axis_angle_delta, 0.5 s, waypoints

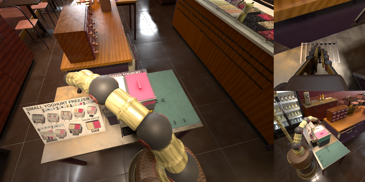R 762 428 107, 56 -18 -81, -31 -95 0, 9. Base. Camera 50 183 883, 57 -13 -81, -21 -98 1

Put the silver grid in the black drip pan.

position: 0.1 0.1 21.0; rotation: -0.49 0.66 -0.57 0.3; gripper: 0.0
base: 0.0 0.0 0.0
